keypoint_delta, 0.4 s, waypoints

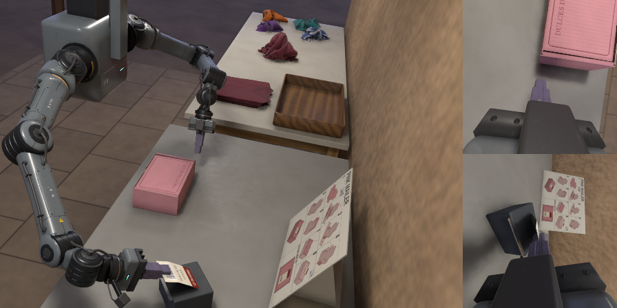R -64 882 866, 84 35 40, 32 -94 15, 0. L -17 927 1554, -6 88 -47, -98 4 20, 0. Base. Camera 1013, 6 51 86, 99 -12 0

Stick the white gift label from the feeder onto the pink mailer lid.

R497474500503493501500502499 L500499500497501502505501500 B500500500
